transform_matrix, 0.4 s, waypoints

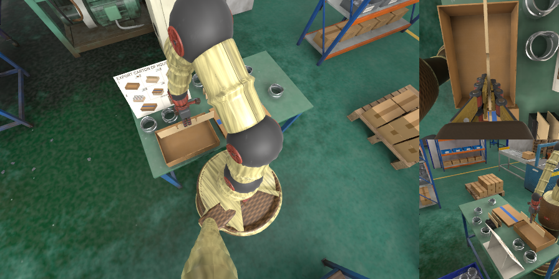R 457 -26 196, -1 -1 -100, 97 -24 0, 4. Base. Camera 22 155 1018, 30 -24 -92, -62 -78 0
matrix: 0.243 0.970 -0.007 0.457 0.970 -0.243 -0.010 -0.026 -0.012 -0.005 -1.000 0.196; gripper: 0.004
base: 0.000 0.000 0.000

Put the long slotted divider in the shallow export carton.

matrix: 0.242 0.970 -0.010 0.440 0.970 -0.242 0.001 0.005 -0.002 -0.010 -1.000 0.149; gripper: 0.000
